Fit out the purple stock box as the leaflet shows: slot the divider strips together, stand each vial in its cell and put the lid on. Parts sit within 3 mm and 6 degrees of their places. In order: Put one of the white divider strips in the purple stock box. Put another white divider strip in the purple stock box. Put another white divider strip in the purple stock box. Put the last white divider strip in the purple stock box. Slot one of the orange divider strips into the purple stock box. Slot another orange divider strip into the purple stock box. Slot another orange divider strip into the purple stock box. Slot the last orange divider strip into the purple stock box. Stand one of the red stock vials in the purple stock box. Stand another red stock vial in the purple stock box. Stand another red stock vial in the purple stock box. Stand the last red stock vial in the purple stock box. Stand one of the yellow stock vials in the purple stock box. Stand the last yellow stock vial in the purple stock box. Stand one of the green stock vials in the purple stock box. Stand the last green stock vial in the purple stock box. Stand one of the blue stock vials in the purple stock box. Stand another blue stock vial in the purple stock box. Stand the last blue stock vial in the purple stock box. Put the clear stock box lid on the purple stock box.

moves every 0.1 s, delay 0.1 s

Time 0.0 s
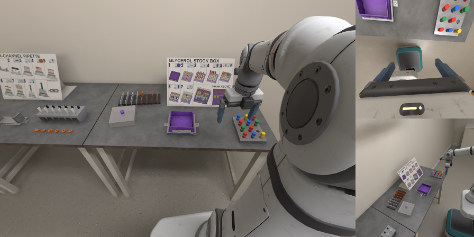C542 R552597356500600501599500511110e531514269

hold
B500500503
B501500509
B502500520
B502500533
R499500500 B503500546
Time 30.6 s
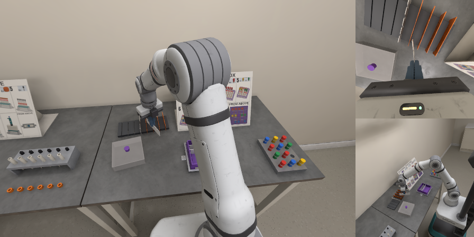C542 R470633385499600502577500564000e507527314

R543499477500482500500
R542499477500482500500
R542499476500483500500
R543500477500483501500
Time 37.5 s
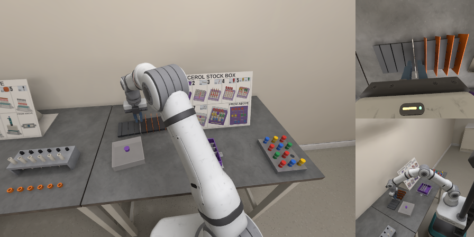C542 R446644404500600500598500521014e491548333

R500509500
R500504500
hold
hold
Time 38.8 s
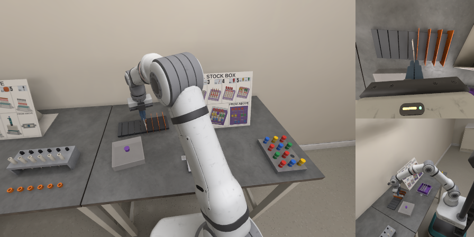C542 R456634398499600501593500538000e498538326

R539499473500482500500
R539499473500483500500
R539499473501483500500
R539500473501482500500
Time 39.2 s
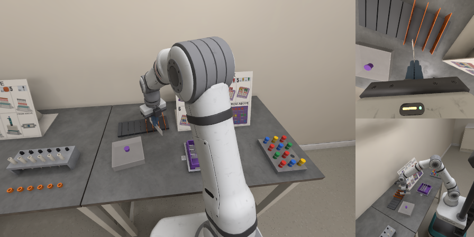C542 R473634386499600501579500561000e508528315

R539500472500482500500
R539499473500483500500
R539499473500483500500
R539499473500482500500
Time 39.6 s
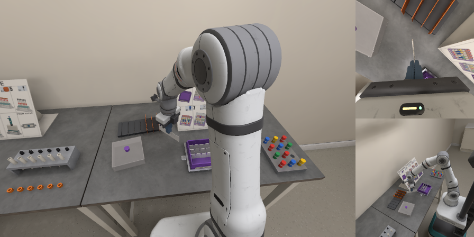C542 R490634373497600502560500580000e517521304

R539500473500482500500
R539499472500482500500
R539499472500482500500
R539499473500482500500
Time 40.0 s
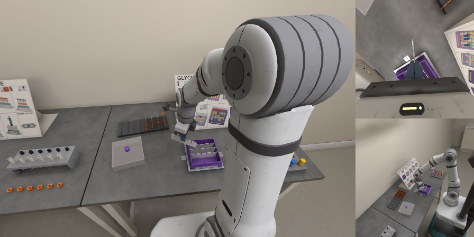C542 R507634361496600502536500593000e525516292

R538500473500482500500
R536501475500482500500
R532502478499483500500
R524504484499483500500
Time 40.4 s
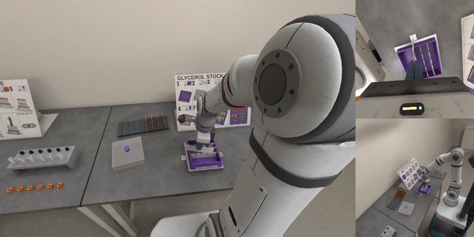C542 R523634350495600501510499600000e530514281

R515506489500483500500
R507505495500489500500
hold
R500500500
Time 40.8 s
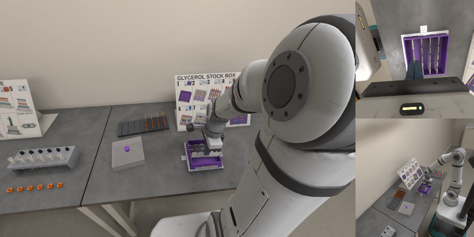C542 R529636345495600500490500600000e531514278

hold
hold
R501502500
R502504500
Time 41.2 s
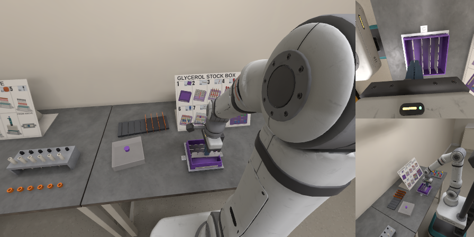C542 R529636345495600500491500600000e531514278

R502505500
R501505500
R501506500
R500507500
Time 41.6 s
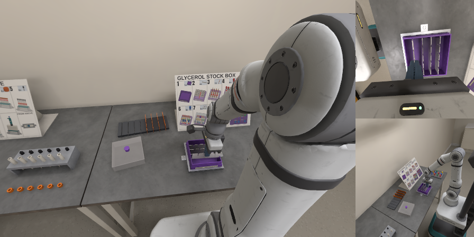C542 R530638345495600500491500600000e531514280

R499509500500500497500
R498511500500500495500
R499516500
R500519500500500499500
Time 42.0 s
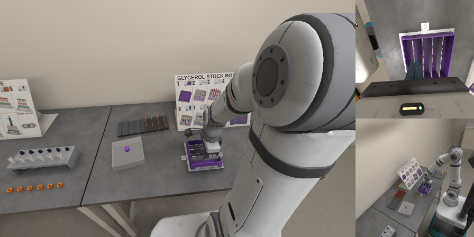C542 R529643345499600500490500600000e531515284

R500513500
hold
R500501500501500500500
R500501500
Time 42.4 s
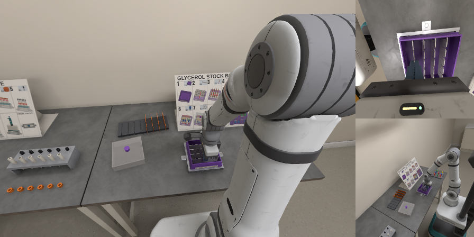C542 R529647345500600500490500600000e530516289

hold
R500501500500500500514
hold
hold
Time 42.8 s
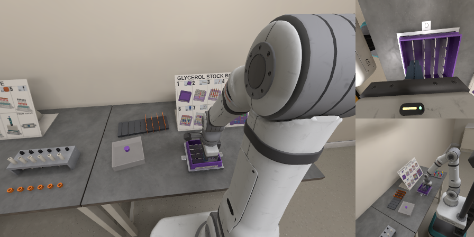C542 R529647345500600500490500600006e530515288

hold
R500497500
R499482501500501500500
R495468504500502500500
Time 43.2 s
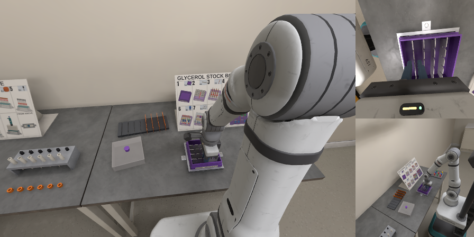C542 R529646345500600500490500600014e530515288

R483470513500508500500
R472481523500515500500
R465492529499519500500
R463498529500519500500
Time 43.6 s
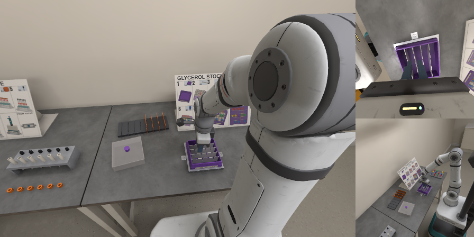C542 R521635353500600500506500600014e529515283

R462500530500519500500
R462500530500519500500
R463501530500519501500
R463501529501519501500
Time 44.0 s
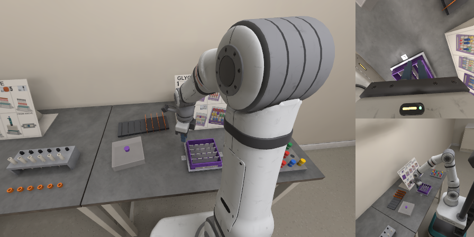C542 R504635366501600500535500594014e524517295

R463500530501519500500
R462500530500519500500
R462501530500519501500
R463501529500519501500
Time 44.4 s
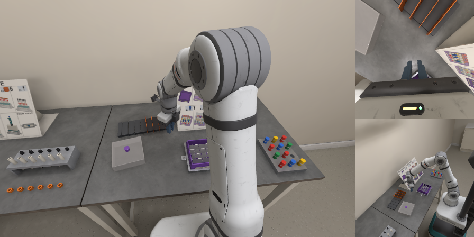C542 R488635379501600500560500580014e516522307

R463500529501519500500
R463500530501518500500
R463500530500518500500
R463501530500519500500
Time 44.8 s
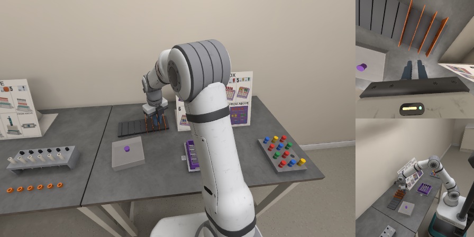C542 R472635392501600500580500560014e508530319

R464503528501519501500
R467507526501519501500
R476513519500519500500
R486518511500517500500
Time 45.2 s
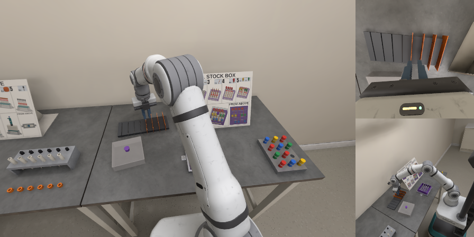C542 R457637405500600500594500534014e498540329

R495512504501510500500
R499503500501504501500
R500499500
hold
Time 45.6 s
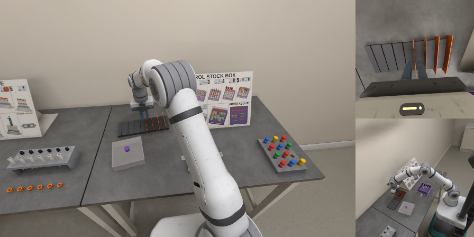C542 R455641406500600500598500521014e496545333

hold
hold
R500507499
R500514500500501500500
R500517500
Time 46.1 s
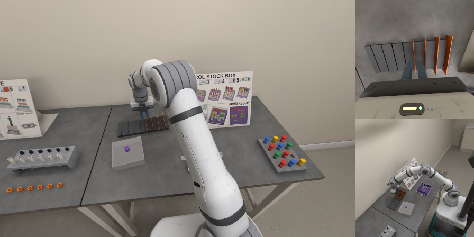C542 R455642406500600500598500522014e496545333

R501514500500500500486
R501509499
R500503500
hold
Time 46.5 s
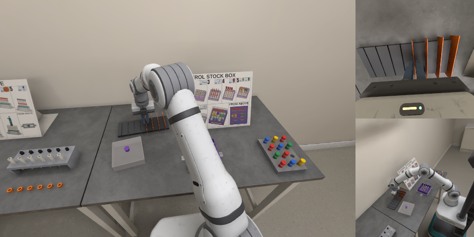C542 R455649406500600500598500521004e495547335

hold
R500500500
hold
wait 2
R500484500
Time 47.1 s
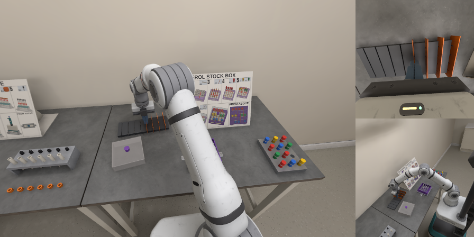C542 R455649406500600500598500521000e495547335

R502469498
R513464489500501500500
R526469480
R536481472501502500500
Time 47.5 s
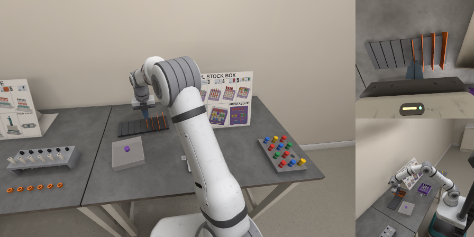C542 R459637403500600500598500520000e498542330

R541493467501502500500
R543499465501502500500
R543499465500502500500
R543499465500502500500
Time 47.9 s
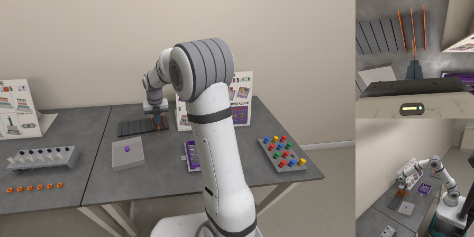C542 R476634389499600502598500517000e508529317

R543499466
R544499466501502499500
R544499465
R543500465500502500500
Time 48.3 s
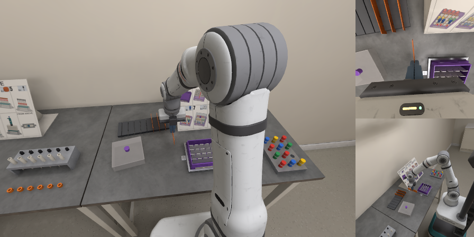C542 R495634373499600504599500515000e518521303

R542500466500502500500
R540500469501502500500
R535501472501502499500
R526504479500502499500
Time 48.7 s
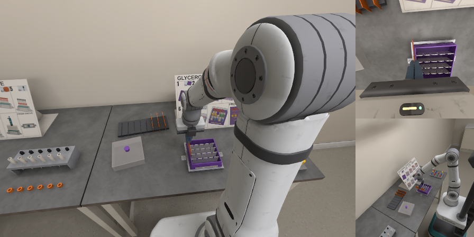C542 R513634359499600505599501512000e526516289

R517507487500502500500
R508505494
R503501498
R500500500500500499500
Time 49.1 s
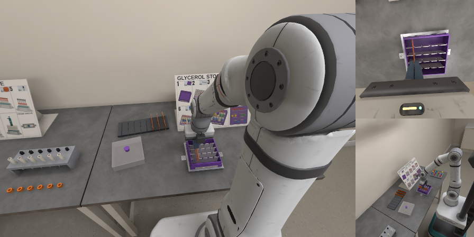C542 R519636354499600505600501510000e529515283

hold
hold
R500502500
R500505499
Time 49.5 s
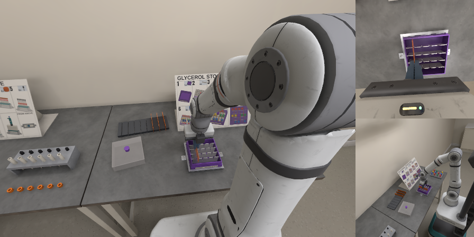C542 R519636354500600505600500510000e529515284

R500505499
R500504498
R500505499
R500506500
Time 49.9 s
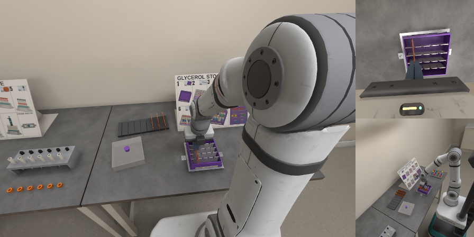C542 R519638353500600505600500510000e528515285

R500509501497500500500
R500512501494500500500
R500517501
R500519501
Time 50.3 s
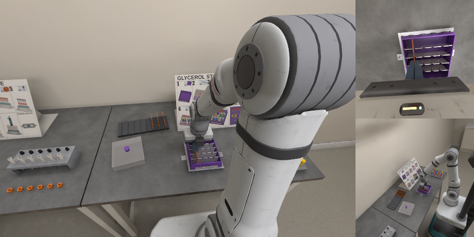C542 R519643354500600500600500510000e528516290

R500513500
hold
hold
R500501500500500500514
hold
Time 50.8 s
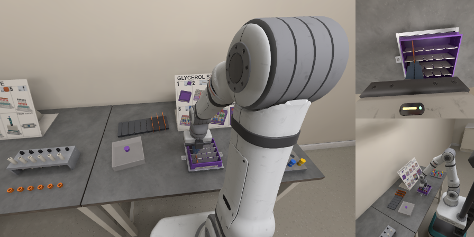C542 R519647354500600500600500510000e527517296

hold
hold
R500497500
R500483500
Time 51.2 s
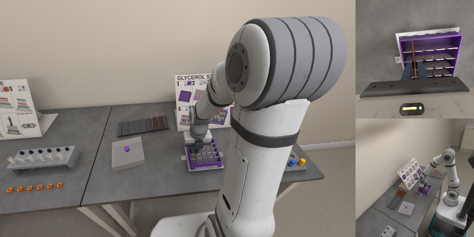C542 R519648354500600500600500510014e527517296

R497470503
R485470514500499500500
R473479526500498499500
R465490533500498499500
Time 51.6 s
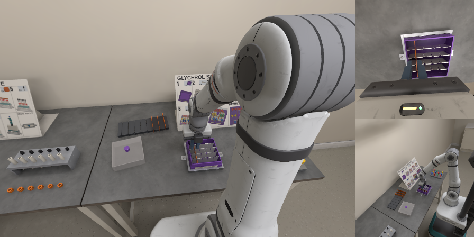C542 R516638357500600500599500510014e527516291

R463497534500498500500
R463501535500498501500
R463501536500498501500
R463500535500498500500
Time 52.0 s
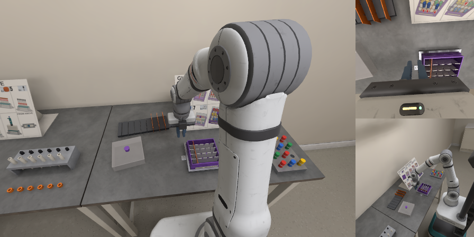C542 R501635371500600500599500513014e521520302

R463500535500498500500
R463501535501498501500
R463501535501498501500
R463500535500498500500
